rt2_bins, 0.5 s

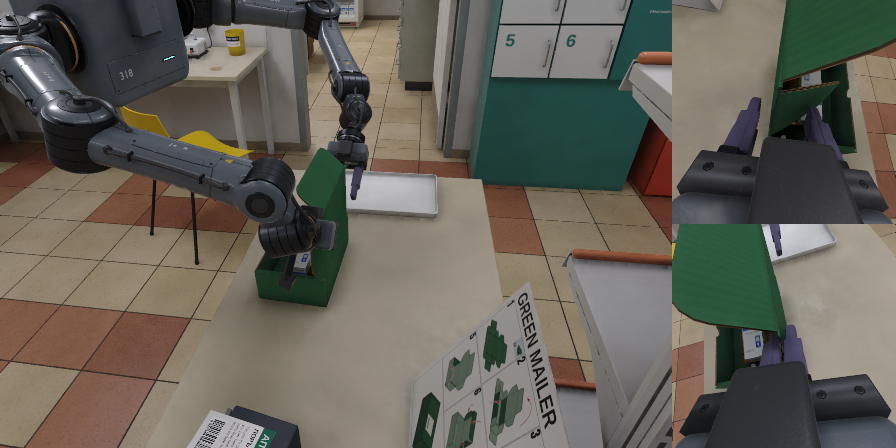R 606 -143 190, -13 81 -58, 99 16 0, 7. L 549 48 160, 16 -80 -57, -98 -20 0, 54. Base. Camera 963 -779 722, -38 72 -58, 90 44 -3

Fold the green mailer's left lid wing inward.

0 128 128 128 128 128 128 254 138 120 128 128 128 129 255 128 128 128
